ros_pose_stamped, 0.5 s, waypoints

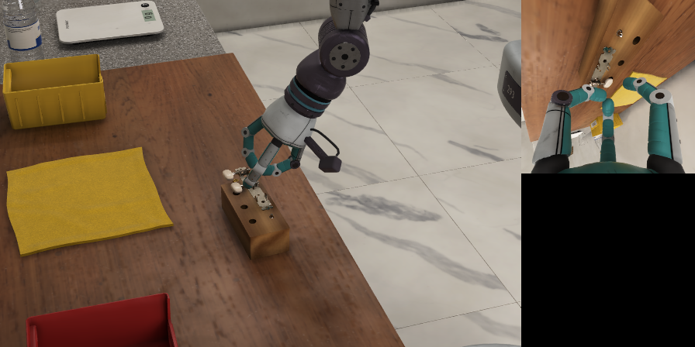R 470 -128 79, 48 -15 -87, 88 0 48, 18, tips 0 -10 111, 25 14 123, -8 5 111. Camera 735 823 762, -23 -79 -57, -96 28 -1
pose: {position: {x: 0.4699, y: -0.1283, z: 0.0788}, orientation: {x: 0.695, y: 0.671, z: 0.124, w: 0.228}}
gripper: {position: 0.0182}
thumb: {thumb_x: 0.0000, thumb_y: -0.0097, thumb_z: 0.1113}
index: {index_x: 0.0248, index_y: 0.0143, index_z: 0.1231}
middle: {middle_x: -0.0079, middle_y: 0.0046, middle_z: 0.1112}

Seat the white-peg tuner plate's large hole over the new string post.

pose: {position: {x: 0.4569, y: -0.1177, z: 0.0673}, orientation: {x: 0.811, y: 0.513, z: 0.184, w: 0.212}}
gripper: {position: 0.0179}
thumb: {thumb_x: 0.0000, thumb_y: -0.0098, thumb_z: 0.1116}
index: {index_x: 0.0248, index_y: 0.0141, index_z: 0.1231}
middle: {middle_x: -0.0080, middle_y: 0.0049, middle_z: 0.1113}
